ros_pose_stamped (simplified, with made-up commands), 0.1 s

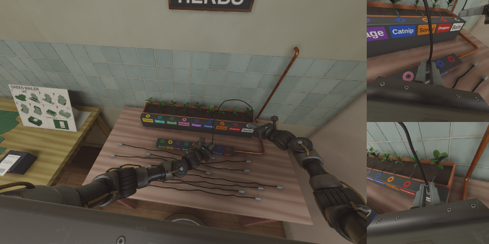R 696 -329 127, 77 43 -47, 49 -87 0, 11. L 560 -98 65, 72 -51 -47, -58 -81 0, 11. Base. Camera 125 9 803, 62 8 -78, 12 -99 0
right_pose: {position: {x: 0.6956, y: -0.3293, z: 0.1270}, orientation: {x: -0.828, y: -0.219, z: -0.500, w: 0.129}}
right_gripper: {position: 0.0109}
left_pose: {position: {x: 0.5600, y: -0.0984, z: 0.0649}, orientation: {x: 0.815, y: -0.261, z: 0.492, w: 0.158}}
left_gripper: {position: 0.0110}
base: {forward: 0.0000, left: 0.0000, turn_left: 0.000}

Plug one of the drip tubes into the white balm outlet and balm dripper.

right_pose: {position: {x: 0.6958, y: -0.3295, z: 0.1184}, orientation: {x: -0.831, y: -0.218, z: -0.494, w: 0.130}}
right_gripper: {position: 0.0000}
left_pose: {position: {x: 0.5599, y: -0.0976, z: 0.0574}, orientation: {x: 0.817, y: -0.264, z: 0.489, w: 0.154}}
left_gripper: {position: 0.0001}
